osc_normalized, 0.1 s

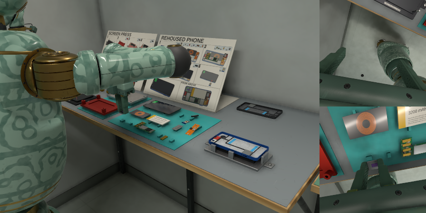R 426 -99 52, 1 0 -100, -16 -99 0, 21. L 354 374 212, 0 0 -100, 0 -100 0, 110. Base. Camera -289 -800 463, 74 55 -38, 57 -82 -7

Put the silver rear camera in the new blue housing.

[0.010, -0.138, 0.009, 0.005, 0.003, -0.001, 0.67, 0.000, 0.000, 0.000, 0.000, 0.000, 0.000, -1.00, 0.000, 0.000, 0.000]
